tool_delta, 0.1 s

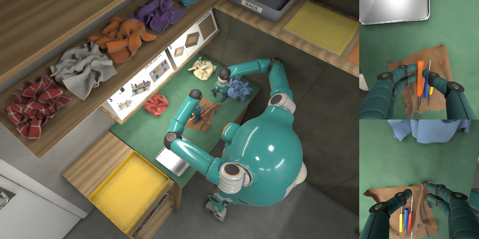R 275 1349 968, 0 100 -1, 79 0 -61, 28, tips 0 -23 146, 12 22 147, -12 22 147. L 103 1340 805, 1 100 0, -70 1 71, 10, tips 0 15 145, 12 -12 146, -12 -12 146. Base. Camera 1422, 1 86 51, 100 -1 0

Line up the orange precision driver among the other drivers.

R499472495500500500501t500500500i500500500m500500500 L480511507499500501490t500483492i500513494m500512494 B500500500
